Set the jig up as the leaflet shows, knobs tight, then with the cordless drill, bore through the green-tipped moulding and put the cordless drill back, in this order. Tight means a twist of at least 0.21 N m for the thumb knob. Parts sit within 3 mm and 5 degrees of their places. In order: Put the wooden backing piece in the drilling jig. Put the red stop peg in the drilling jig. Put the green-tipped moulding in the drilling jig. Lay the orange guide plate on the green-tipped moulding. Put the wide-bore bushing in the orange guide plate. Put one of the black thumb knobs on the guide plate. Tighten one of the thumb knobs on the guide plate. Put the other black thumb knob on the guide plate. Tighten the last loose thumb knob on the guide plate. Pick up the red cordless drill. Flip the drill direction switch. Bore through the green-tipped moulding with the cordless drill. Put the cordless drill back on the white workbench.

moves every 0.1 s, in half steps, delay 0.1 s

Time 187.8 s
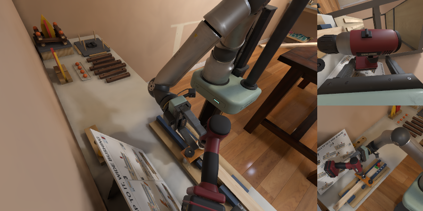C546 R537592311551507414492401488084e562516377

R518500488507470494500
R516502488507472494500e475516498
R514502491505478495500e472510504
R507500496503484497500e480506503
R505500497
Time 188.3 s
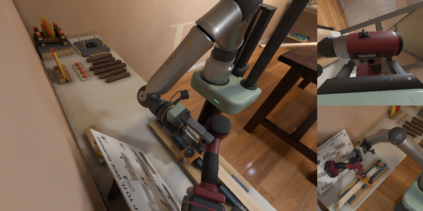C546 R541592308571508430491402480087e556521375

R502500498502498500500
hold
hold
R508500490
R518502479500502498500
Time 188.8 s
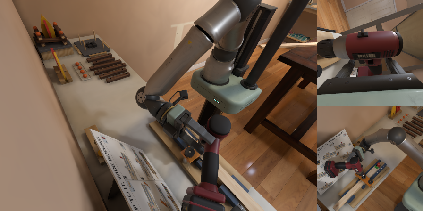C546 R542592308573509432492403478087e555521375

R523504474
R521504475
R517502478502500500500
R518502481
R517502484
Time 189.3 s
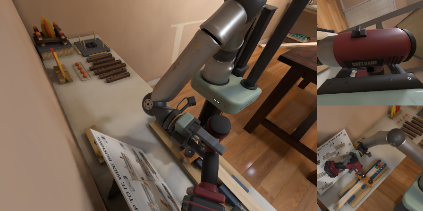C546 R547593301572509431490403478087e558522373

R513502487
R508502492
R503500497
hold
R500500500500500500482
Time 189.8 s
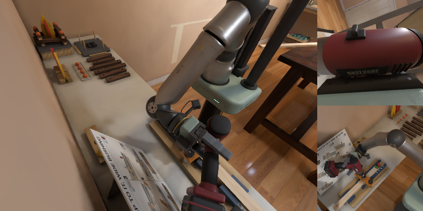C546 R550593299572509431490403478087e559522372

hold
hold
hold
R500498500500502500490
R500496500500500500490
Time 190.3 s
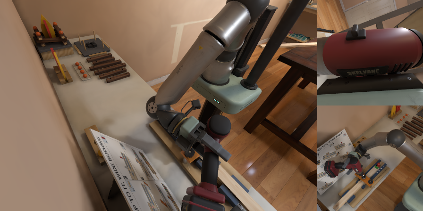C546 R550592298572508431490403478064e559522372

R500500502500500500460
R497500503500504498490
R497502505500504500490
R497504503502504500490
R497502503502504500490
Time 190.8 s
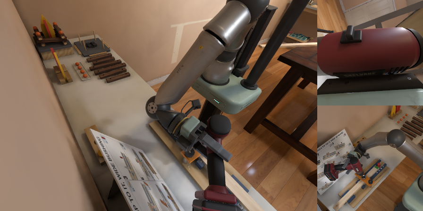C546 R550592298573508432491403478060e559522373

R495502505500506500500
R493502506498508502500
R492502508499512504500
R488500509497516505500
R484498512497520505500
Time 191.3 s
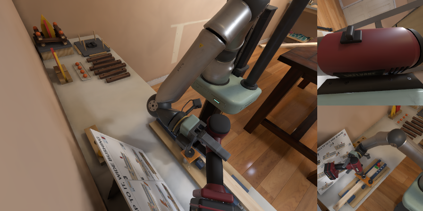C546 R549592298569508428490403480060e560520373

R483496514495524505500
R481496517495526505500e516478517
R481494517495528505500
R482494519495530507500
R483492522494532508500
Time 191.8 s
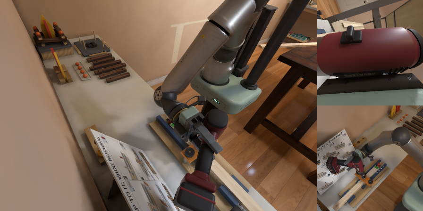C546 R544590301551507414491401487060e562515378

R483494522495532505500
R485492522495530505500
R487492524495530505500
R489492523495530507500
R491492523495530505500e524482515
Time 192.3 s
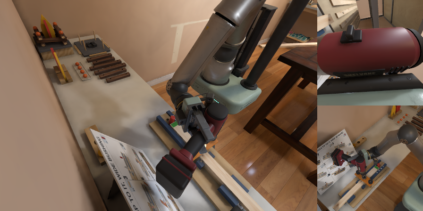C546 R539588307523503403494400496060e566509384

R493492524495528505500
R495492522495524503500
R496492519495522503500
R500492516495518503500
R501492514496514501500
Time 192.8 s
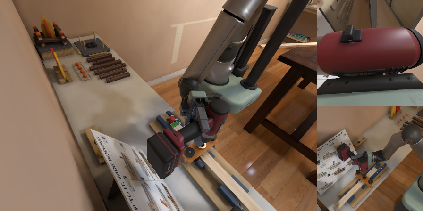C546 R537587312500498400499400502060e571505387

R500494510498510500500
R502496508498506500500
R503496503
R503496503500502500500
hold
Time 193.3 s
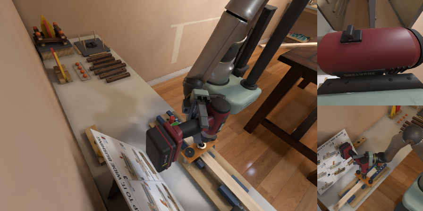C546 R536586314493497400500400503060e572505388

hold
hold
hold
hold
hold
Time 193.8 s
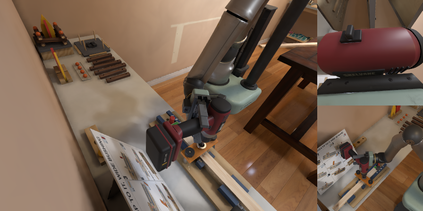C546 R536586314492496400501400504060e572505388

R502498502
hold
hold
hold
hold
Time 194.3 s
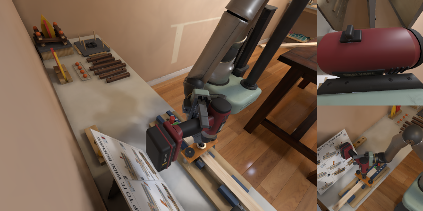C546 R536586314492496400501400504060e572505388

R504500501502500502500
R504502499
R504506501502498502500
R507508503
R505512505
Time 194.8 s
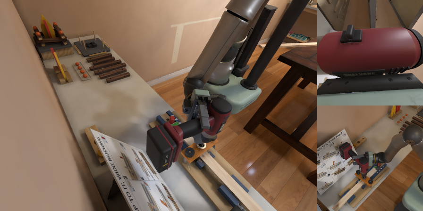C546 R537586313493497400501400503060e572505388

R507516505
R507518505
R510518506
R510518506
R510520506502502502500
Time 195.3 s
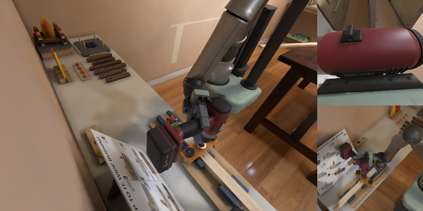C546 R537586314494497400501400503060e572505387

hold
hold
hold
hold
hold
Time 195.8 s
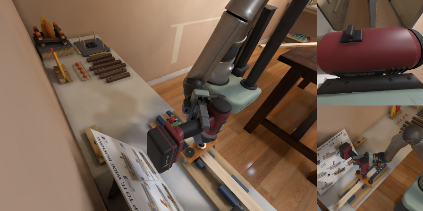C546 R537586313494497400502400503060e572505387

hold
R509520504
hold
hold
hold
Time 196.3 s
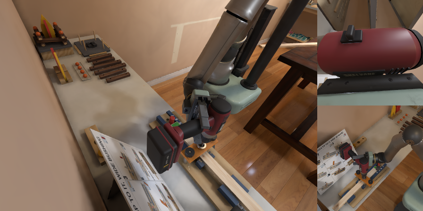C546 R537587313493497400502400503060e572505387

hold
hold
hold
hold
hold
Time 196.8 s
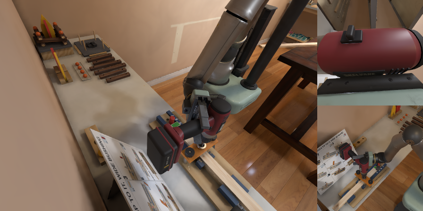C546 R537587314494497400502400503060e572505387

hold
R507520505
hold
hold
hold
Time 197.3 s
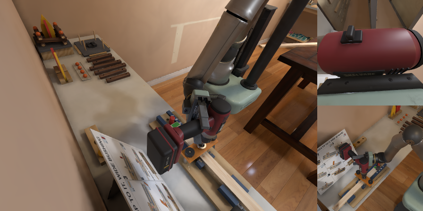C546 R537587313494497400502400503060e572505387

hold
hold
hold
hold
hold
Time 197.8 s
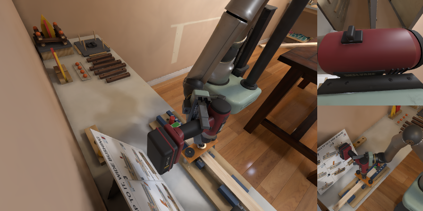C546 R537587313494497400502400502060e572505387

hold
R507520505
hold
hold
hold
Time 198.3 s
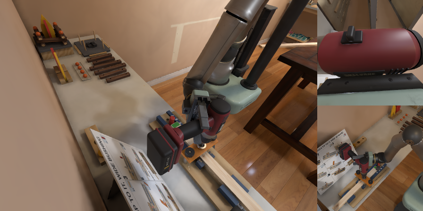C546 R537587313494497400501400503060e572505387

hold
hold
hold
hold
hold
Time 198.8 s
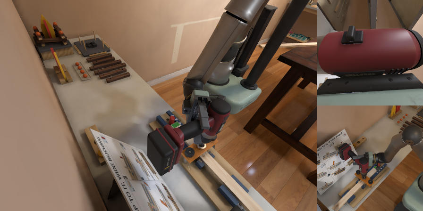C546 R537587313494497400502400503060e572505387

R510518506
R510520506
hold
hold
hold
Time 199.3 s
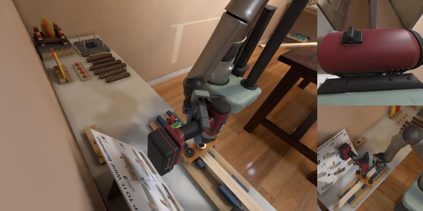C546 R537587314494497400502400503060e572505387

hold
hold
hold
hold
hold
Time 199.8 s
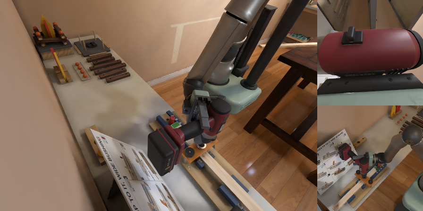C546 R537587314494497400502400503060e572505387

R508520506
hold
hold
hold
hold
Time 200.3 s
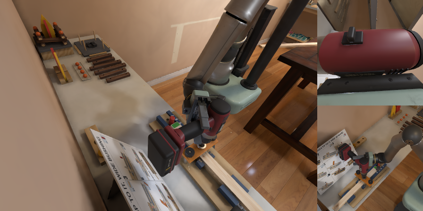C546 R537587314494497400502400503060e572505387

hold
hold
hold
R507520505
hold
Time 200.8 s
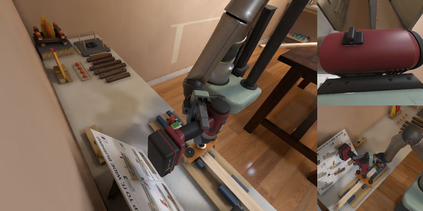C546 R537587314494497400502400503060e572506387

hold
hold
R507520505
hold
hold
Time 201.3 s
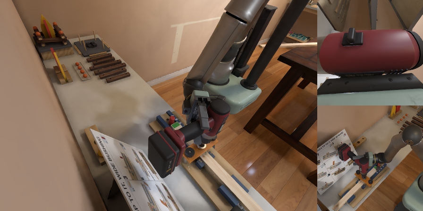C546 R537588314494498400502400502060e572505387

hold
hold
hold
hold
hold
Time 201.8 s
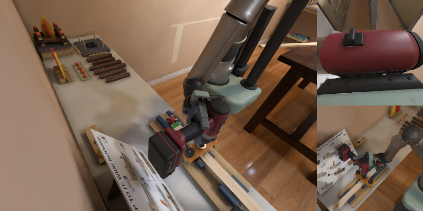C546 R537588314494497400502400503060e572506387

hold
R507520505
hold
hold
hold
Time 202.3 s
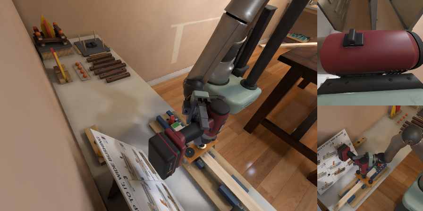C546 R537588314493497400501400503061e572506386

hold
hold
hold
hold
hold
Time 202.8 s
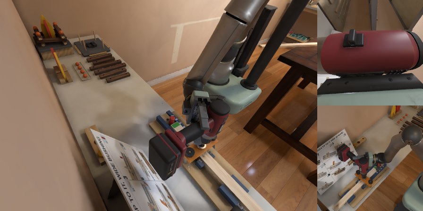C546 R537588314494497400502400503060e572506386

hold
R507520505
hold
hold
R508520506
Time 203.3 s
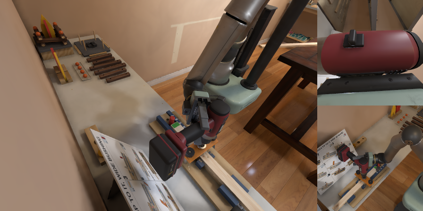C546 R537588313494497400501400503060e572506386

hold
hold
hold
hold
hold
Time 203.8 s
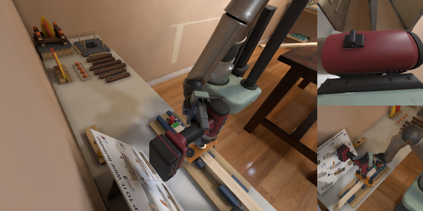C546 R537588314494497400502400503061e572506386

hold
hold
hold
hold
hold
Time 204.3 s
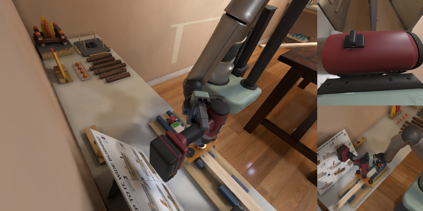C546 R537588314494497400502400503061e572506386

R507520505
hold
hold
hold
hold
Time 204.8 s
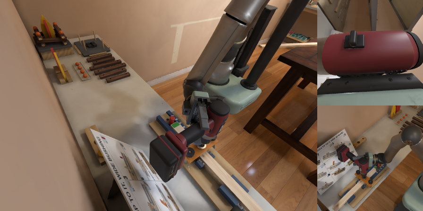C546 R537588314494497400502400503061e571506386

hold
hold
hold
hold
hold
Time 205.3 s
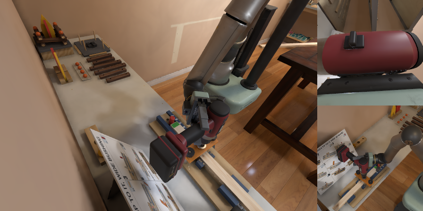C546 R537589314493497400501400503060e572506386

R506518507
R506520507
hold
R507520505
hold
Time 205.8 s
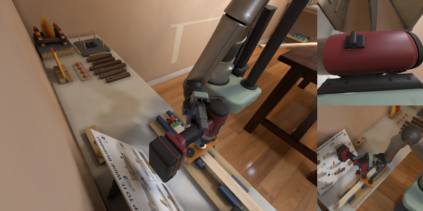C546 R536588314492497400501400503058e571506386

R510522506501500504490
R508520506502500502490
R509520504502500502490
R509520504503500503490
hold
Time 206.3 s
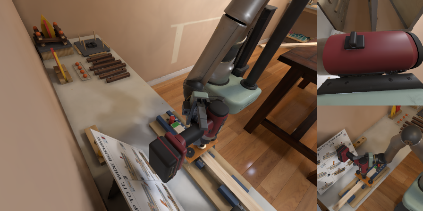C546 R537589314493497400501400503061e571506386

hold
R510522506498500502490
R508520506500500502490
R507520505502500502490
R510522506500500502490
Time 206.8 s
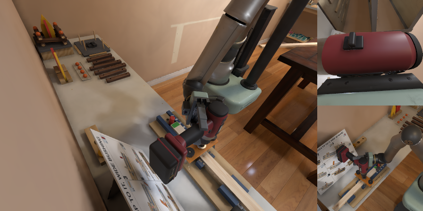C546 R537589314493497400501400503059e571506386

R508520506500502502490e504512481
R507520505502502502490
R507520505502502502490
hold
hold
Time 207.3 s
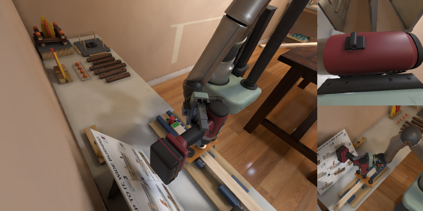C546 R537589314493497400501400503060e572507385

hold
R507520505502500502500
hold
R506520507
R506520507
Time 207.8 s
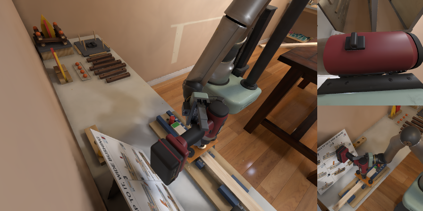C546 R537589313494497400501400503061e572507385

hold
hold
hold
hold
hold
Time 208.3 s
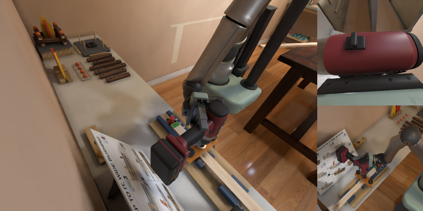C546 R537589314494496400501400504061e572507384

R505516505
R505512503
R502508502
R502504502
R501500504
